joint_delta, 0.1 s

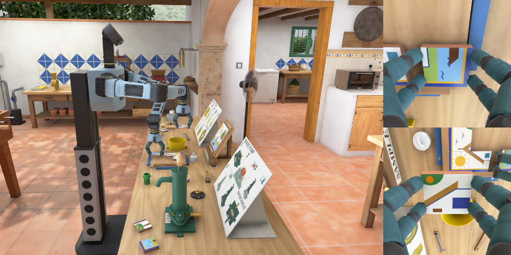R joints 86 17 -94 86 -94 84 70, 477 -15 212, 0 0 -100, -100 1 0, 52, tips 19 -34 131, 19 34 131, -19 34 131, -19 -34 131. L joints 73 10 -118 101 -115 65 -78, 303 -12 32, 0 0 -100, -100 -1 0, 52, tips 19 33 131, 19 -35 131, -19 -35 131, -19 34 131. Torso joints 798. Base. Camera 408 -1709 706, 7 96 -29, 100 -7 1

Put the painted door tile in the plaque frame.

R500500500500500500500485t500511498i500483497m500483497r500517497 L494497496492495495499485t500489498i500518497m500517497r500483497 B500500500
